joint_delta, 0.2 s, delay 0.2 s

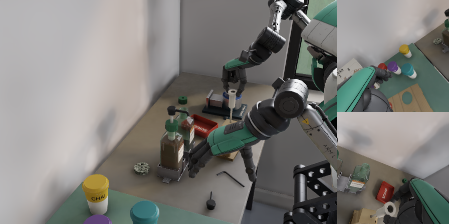R joints 144 24 -98 119 95 -99 118, 411 -21 252, 0 0 -100, 88 -48 0, 13, tips 15 26 124, 16 64 125, 6 44 69, -10 40 61, -21 39 55. L joints -47 74 106 114 95 -98 9, 362 474 317, 0 0 -100, -100 0 0, 96, tips 15 12 123, 21 -106 124, 4 -106 125, -13 -107 122, -28 -104 102. Torso joints 168. Base. Camera 294 1093 818, 25 -83 -51, -96 -29 0

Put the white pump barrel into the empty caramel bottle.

R540502552384526477327487t501516496i502484495m500500496r500501496l500501498 L498500498500499502500500 B500500500
